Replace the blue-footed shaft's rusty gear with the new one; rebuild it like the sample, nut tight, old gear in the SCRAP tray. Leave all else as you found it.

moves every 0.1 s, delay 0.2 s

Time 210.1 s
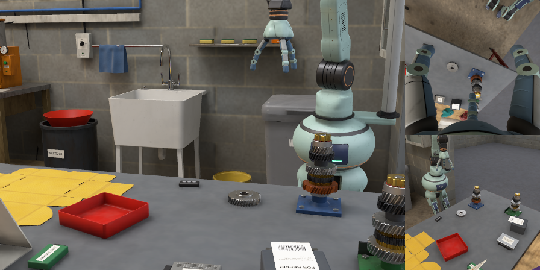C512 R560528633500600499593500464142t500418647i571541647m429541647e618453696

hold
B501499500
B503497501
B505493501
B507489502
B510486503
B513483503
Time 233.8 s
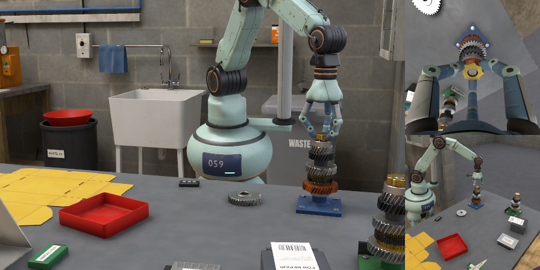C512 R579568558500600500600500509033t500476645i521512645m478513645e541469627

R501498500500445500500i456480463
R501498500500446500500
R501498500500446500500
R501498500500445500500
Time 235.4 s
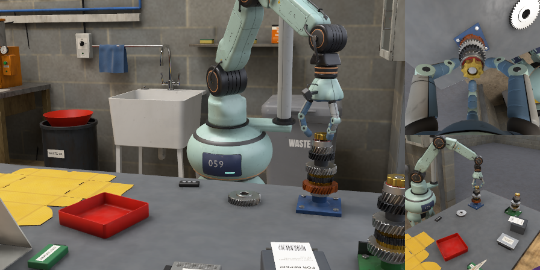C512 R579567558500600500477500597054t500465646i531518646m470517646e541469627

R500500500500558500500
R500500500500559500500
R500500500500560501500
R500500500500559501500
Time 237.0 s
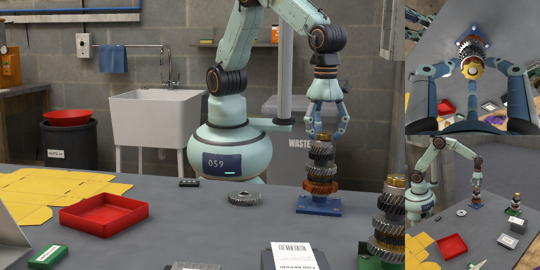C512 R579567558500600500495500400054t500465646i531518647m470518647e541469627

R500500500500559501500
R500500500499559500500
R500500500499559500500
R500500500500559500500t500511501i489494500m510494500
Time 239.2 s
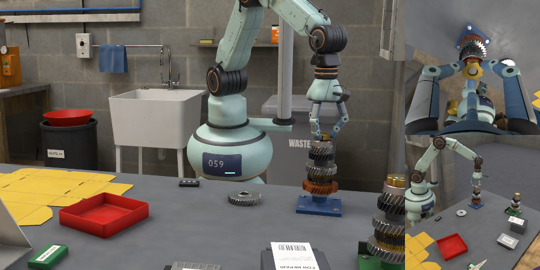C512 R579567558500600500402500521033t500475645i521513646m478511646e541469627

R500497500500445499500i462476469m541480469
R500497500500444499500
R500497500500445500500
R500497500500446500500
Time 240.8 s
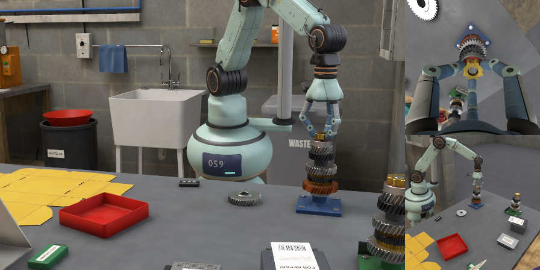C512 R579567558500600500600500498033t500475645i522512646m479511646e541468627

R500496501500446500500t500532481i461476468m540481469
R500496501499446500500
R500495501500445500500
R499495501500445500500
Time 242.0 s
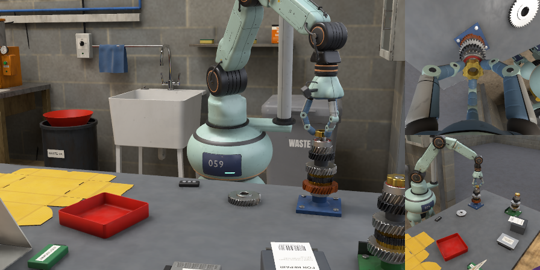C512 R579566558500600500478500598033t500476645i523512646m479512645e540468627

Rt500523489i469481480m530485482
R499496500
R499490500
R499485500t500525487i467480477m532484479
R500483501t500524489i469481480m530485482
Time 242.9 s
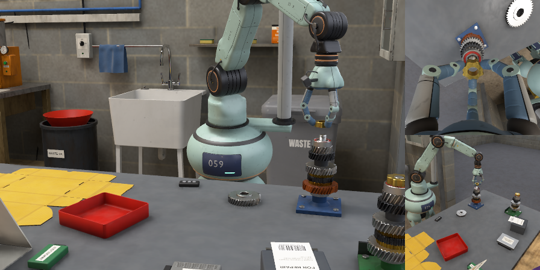C512 R579559558500600500478500598034t500475646i523512646m479512646e540467629

Ri460477468m538480471
Rt500532482
hold
R500500500i460476467m539479470
hold
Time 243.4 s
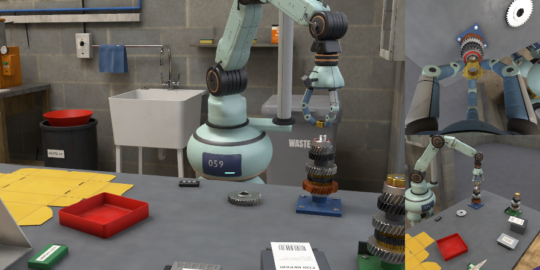C512 R579559558500600500478500598033t500476645i523512646m480512645e540467629

hold
R496500489500505500500m538479471
R493500477500510500500
R490500466500514500500
R488502461500516500500
R487508461500517500500
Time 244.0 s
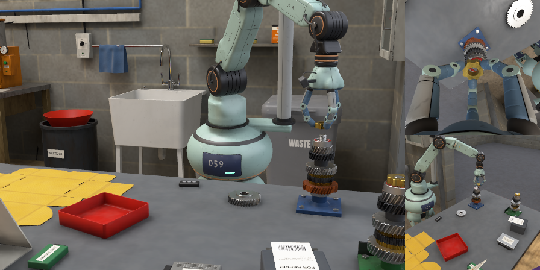C512 R578559553500600500485500599033t500476645i523512646m479512645e540469626

R488515465499518501500
R491524471499518501500
R493531475499517500500
R493536478499517500500
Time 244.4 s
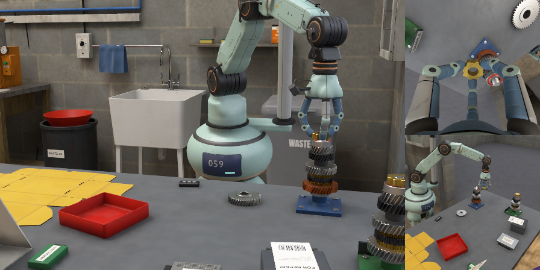C512 R572564535500600500514500599033t500476645i523512646m479512645e541479615

R493539479500518500500
R494540481500518500500
R495542483499518500500
R496542487499518500500
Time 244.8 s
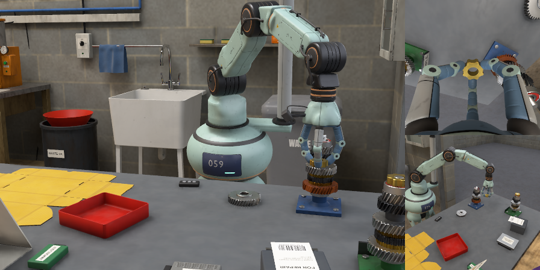C512 R569580526500600501540499592033t500476645i523512646m479512645e542491605

R496543489499518500500
R497542490499517500500
R497541492500516500500
R499533496500512500500
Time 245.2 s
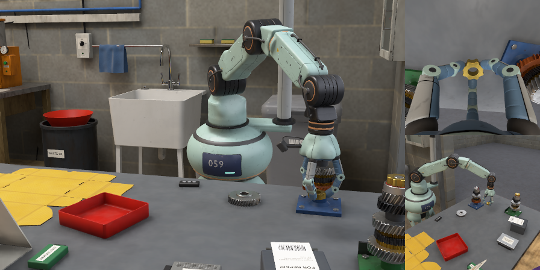C512 R568598520500600500563500578033t500476645i523512646m479512645e542504598

R500525499499509500500
R500518500499505500500
R500514500
R500512500
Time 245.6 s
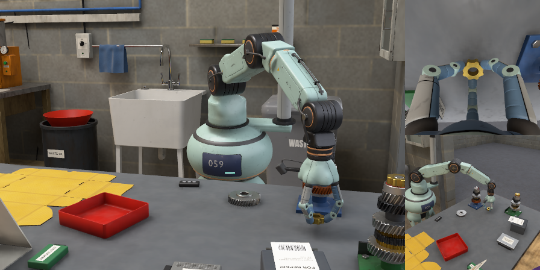C512 R567612518500600500575500566033t500476645i523512646m479512645e543514594

R500510500
R500506500t501531482i460477467
hold
R500500500
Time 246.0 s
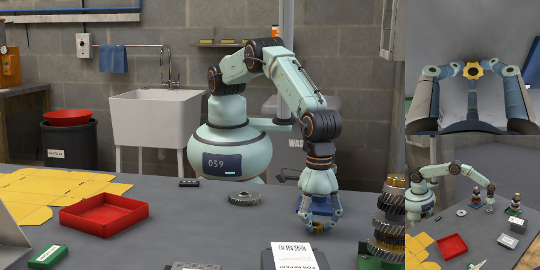C512 R567617518500600500575500566033t500476645i523512646m479512645e543517593

Rt501531482i459477465
Rt501525488i466481477m530483481
Rt500509497i487493495m511494496
Rt500499500i501500500m500501500
Rt500497500i503501500m498502500
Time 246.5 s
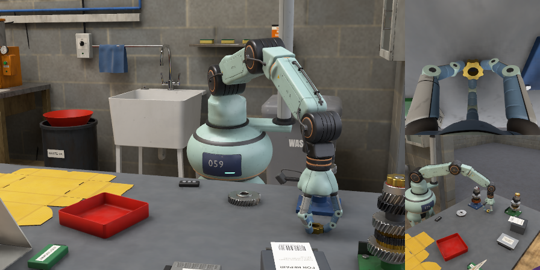C512 R567617518500600500575500566033t500476645i522512646m479512645e543517593

Rt500496500i504502500m497502500
Rt500489500i509505500m490506500
Ri508506500
Rt500494500i505504500m493504500
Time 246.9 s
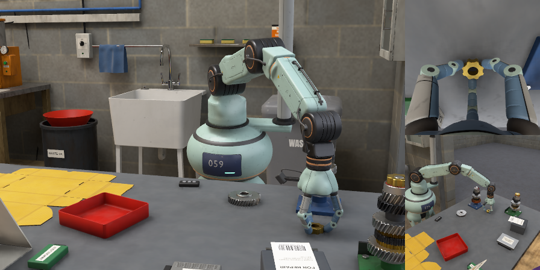C512 R567617518500600500575500566039t500472646i525513646m477513646e543517593

hold
hold
hold
hold
R500489500500501500500
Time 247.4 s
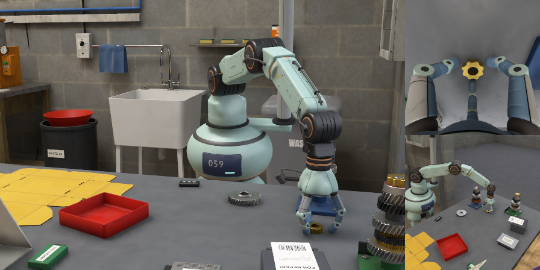C512 R567617518500600500575500566058t500463646i532519647m468518646e543517593

R500476501500502500500t500493500i506503500m494503500
R501462503500503500500t500481500i516509500m484509500
R502454505500504500500t500480500i517510500m483510500
R503450507500504500500
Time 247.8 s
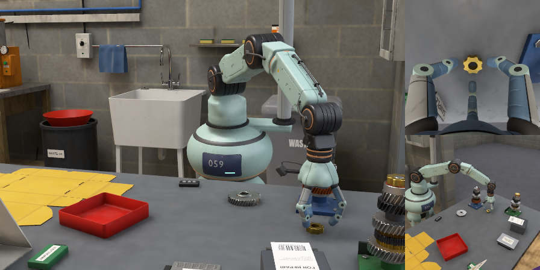C512 R567610519500600500577500564063t500460646i535520647m466520646e543514594

R503450511501504500500t500494500
R503449513501503500500
R504450514501503500500
R505451515500504500500
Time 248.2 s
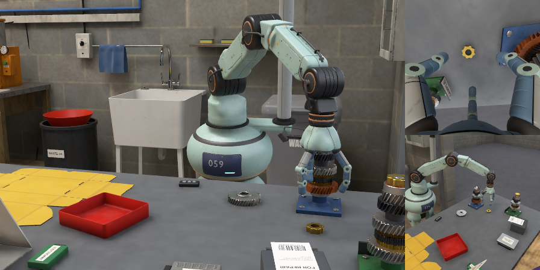C512 R568589522500600500580500560098t500443646i549528647m451528646e542500600

R506452518500504500500
R507456524501504500500
R510462530501504500500
R513474538501504500500
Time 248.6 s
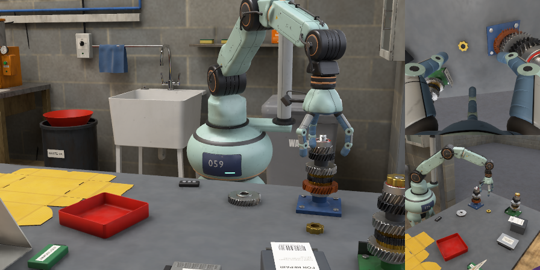C512 R570570528500600499583500556099t500442646i550529647m450529646e541487608

R514485544500504500500
R514493545500504501500
R513497541501503500500
R509503529501503500500
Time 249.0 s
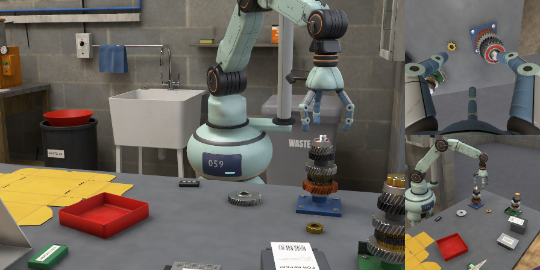C512 R575558544500600499586500550099t500442646i550529647m450529646e540473621

R505510517
R502521507501501500500
R501531501
R500537499
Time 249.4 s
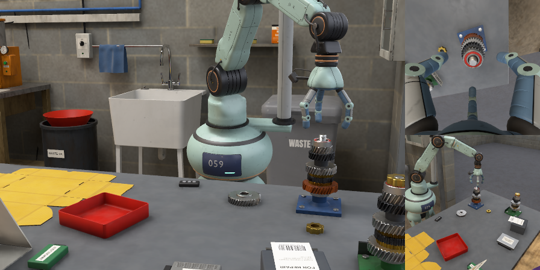C512 R579560558500600499589500547099t500442646i550529647m450529646e540467629

R500540500
R500540500
R500536500
R499528500
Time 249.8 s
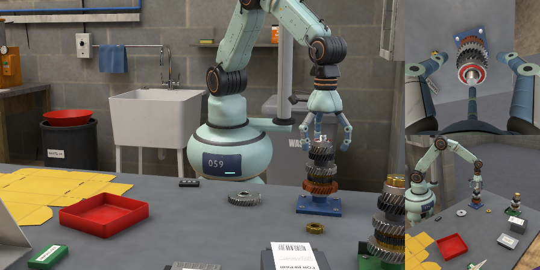C512 R579577558500600500589500546099t500442646i550529647m450529646e542471625

R500520500
R500515500
R500512500
R500508501
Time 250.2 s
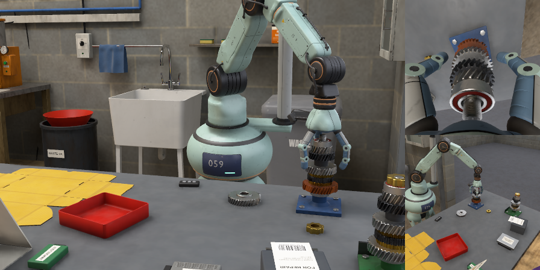C512 R579588558500600500589500546099t500442646i550529647m450529646e544475620

hold
hold
Rt500508500i495497500m506497500
Rt500514500i490494500m511494500
Rt500512500i490494500m511494500
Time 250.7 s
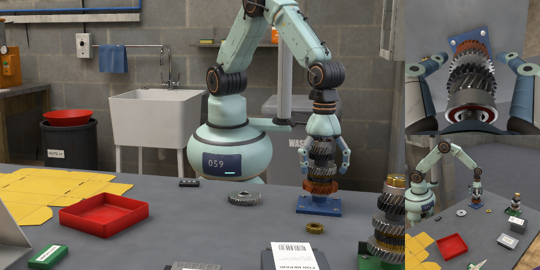C512 R579591558500600500589500546099t500442646i550529647m450529646e545477619

Rt500510500i490494500m510494500
Rt500503500i496497500m505497500
Rt500520496i477487494m525485494
R500501500t500536488i459476481m543475480
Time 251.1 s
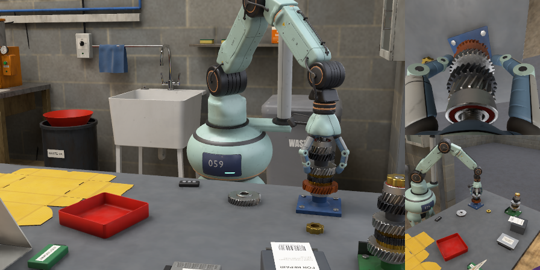C512 R579591558500600500589500546078t500453647i540523647m459524647e545477619

Rt500543483i451472472m550471471
Ri452473472
Ri453473473m548471472
Rt500540485i454473474m547471473
Rt500539485i455474475m546472474
hold
R500500500t500538486i456474476m545472475
R500496500
R500493500
R500489500
R500487500
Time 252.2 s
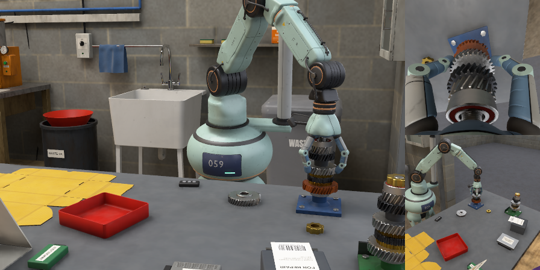C512 R579591558500600500589500546074t500455646i538522646m461523646e545477619

R500489500
R500488500
hold
hold
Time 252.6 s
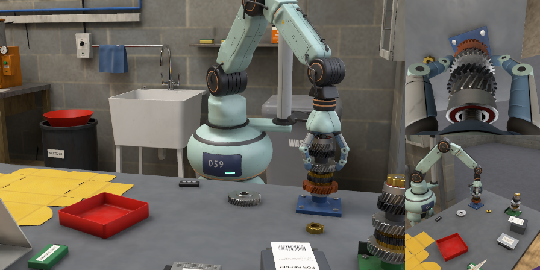C512 R579588558500600500589500546074t500455646i538522646m461523646e544476620

hold
R500483500
R500470500
R500462501m545473475
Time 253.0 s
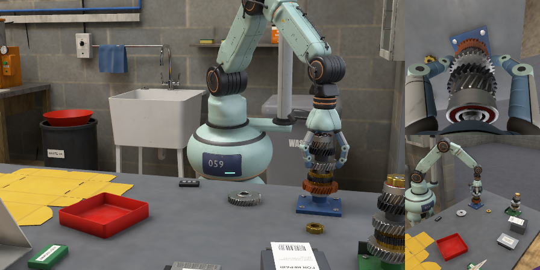C512 R579587558500600500589500546074t500455646i538522646m461523646e544475620

R500460500
R500458500
R500458500
R501460500
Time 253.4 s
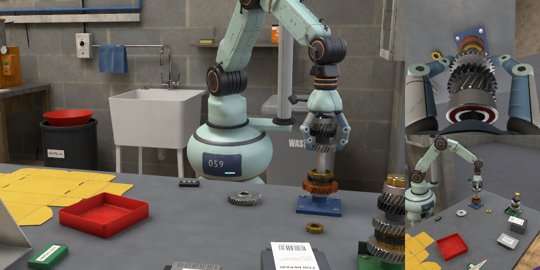C512 R579574558500600500589500546074t500455646i539522646m461523646e542471625

R503463500
R513471499500498500500
R526481498500497500500
R540493496500496500500
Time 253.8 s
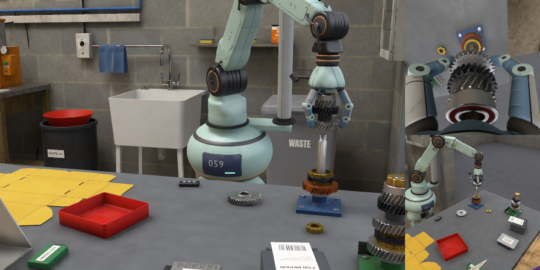C512 R580557558500600500589500547074t500455646i539522646m461523646e540467629

R549501495500496500500
R550511495500496500500
R546521495500495499500
R535533496500495499500
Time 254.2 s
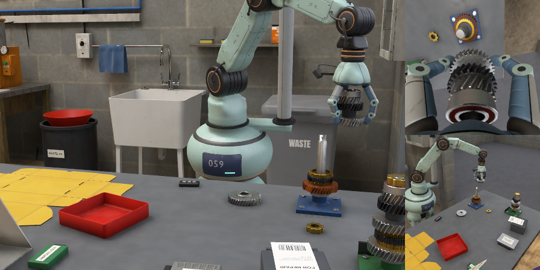C512 R596556556500600500586500551074t500455646i538522646m461523646e548472626

R526542497499496499500
R521546498499496500500
R520547499500496500500
R520547499500496499500
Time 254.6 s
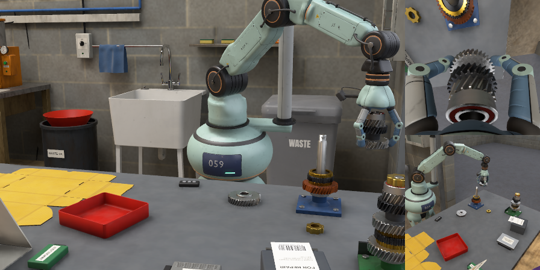C512 R613574554500600500582500557074t500455646i538522646m461523646e560484619

R519546498499496499500
R517543498499496499500
R515540499499496499500
R509531500500497500500
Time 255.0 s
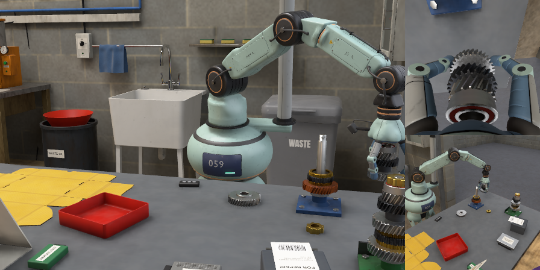C512 R622596553500600500578500562074t500455646i538522646m461523646e568498614

R503522500500498500500
R500514500
R499510500
R500507500
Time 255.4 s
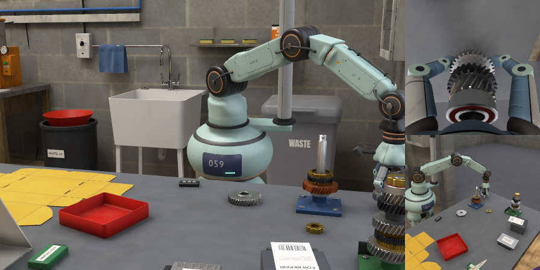C512 R626610553499600501576500565074t500455646i538522646m461523646e573509611

R499507501
R499502501
hold
hold
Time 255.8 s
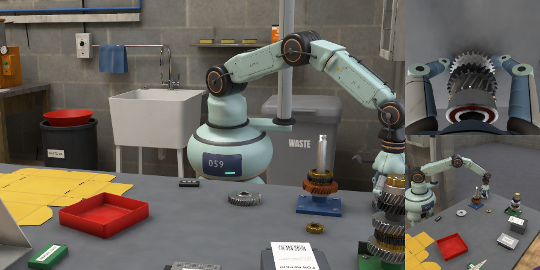C512 R626616553500600500576500565074t500455646i539522646m461523646e574513610

R500501501t500520495i475486492m525485492
Rt500499500i500500501m500500501
Rt500498500i502501500m498501500
Rt500496500i503502500m497502500
Rt500491500i509505500m492505500
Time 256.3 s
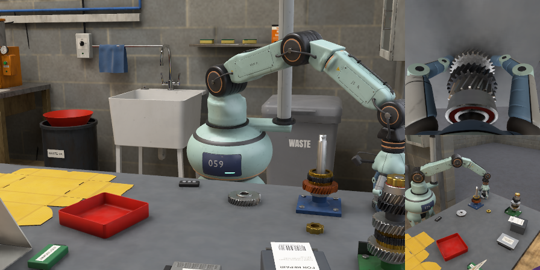C512 R626616553500600500576500565075t500454646i539523646m460524647e574513610

R499501500t500487500i511507500m489506500
Rt500491500i508505500m492504500
Rt500497501
hold
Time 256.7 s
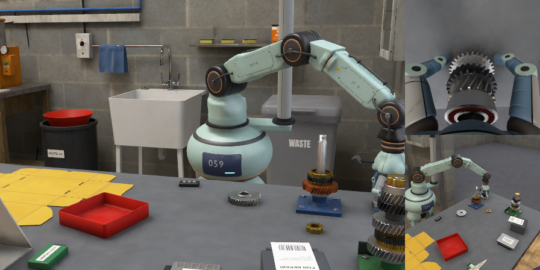C512 R626616553500600500576500565093t500445646i547527647m453528647e574513610

Rt500501500
Rm500499500
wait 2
R500488500
R500474500500502500500m501500500
R500460500500503500500
